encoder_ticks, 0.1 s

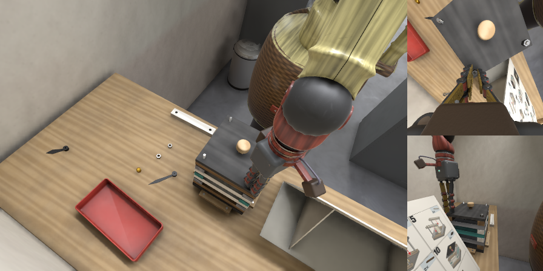R joints -8 12 37 95 0 36 123, 549 74 192, 0 -1 -100, -91 41 0, 12. Torso joints 363. Base. Camera 813 65 695, -48 -27 -83, -60 80 8
1956,2182,2464,3131,2044,2461,3444,12,363,0,0,2048

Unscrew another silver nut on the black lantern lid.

1956,2183,2464,3131,2042,2461,3379,0,363,0,0,2048
